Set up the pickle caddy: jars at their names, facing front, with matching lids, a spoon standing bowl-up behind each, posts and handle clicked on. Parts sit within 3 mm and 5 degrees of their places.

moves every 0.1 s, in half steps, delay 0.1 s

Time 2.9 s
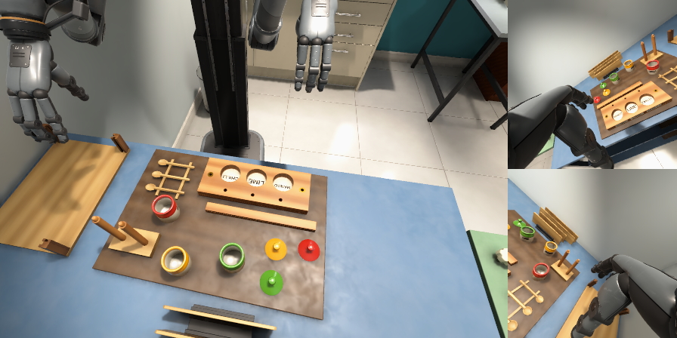C557 R413585339501600500496500400096t517487622i529606624m506607625r482607621e383586433 L533579369500600501504499600096t517513622i529394623m506393625r482393621e514598444

hold
B505500500
B517500500
B532500500
B545500500
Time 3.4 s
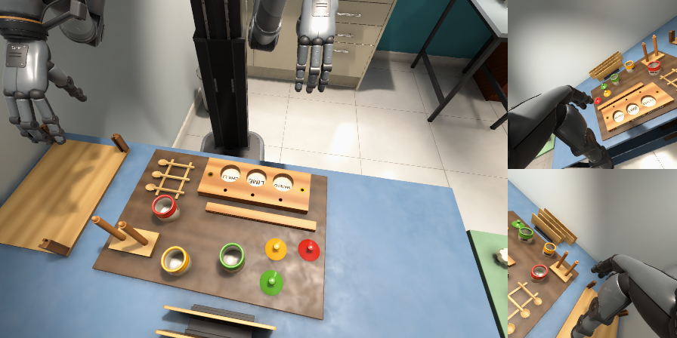C557 R413584336501600499496499400096t517487622i529606624m506607625r482607621e383586430 L533579366500600500504500600096t517513622i529394623m506393625r482393621e514598441

B552500500
B551500500
B544500499
B532500499
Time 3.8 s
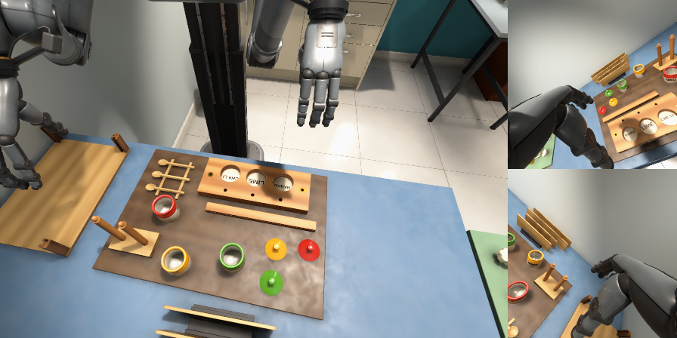C557 R412586309501600500496500400096t517487622i529606623m506607625r482607621e382586405 L532580339500600501504499600096t517513622i529394623m506393625r482393621e512598416

B516500500
hold
hold
hold
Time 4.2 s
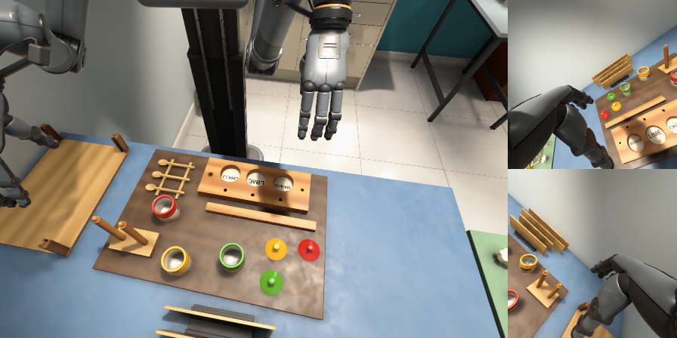C557 R411584307501600500496500400096t517487622i529606623m506607625r482607621e382586400 L532579337500600501504499600096t517513622i529394623m506393625r482393621e512598412

hold
hold
hold
Rr500497501
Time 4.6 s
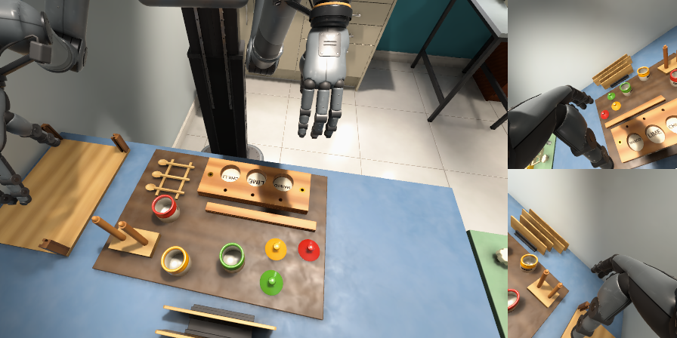C557 R411585307501600500496500400096t517487622i529606623m506607625r482607621e382586401 L532579336500600501504499600096t517513622i529394623m506393625r482393621e512598412

Rr502477499 L500498504
Rr505443481
Rr505439456
Rr503459450
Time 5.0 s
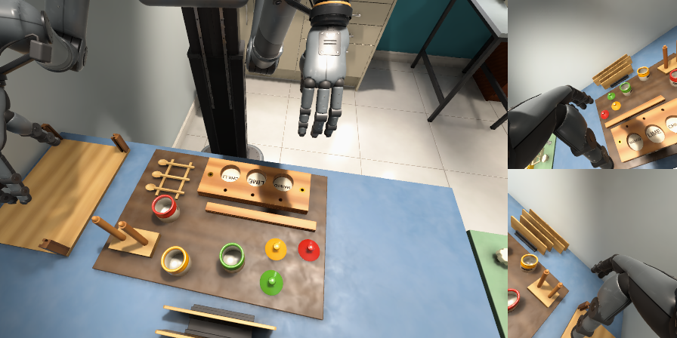C557 R411585307501600500496500400096t517487622i529606623m506607625r487553604e382586401 L532579337500600501504499600096t517513622i529394623m506393625r482393621e512598412

hold
hold
Rr500500494
R506494502500502500500t500504501i500497501m500496500 L508502497500502500500
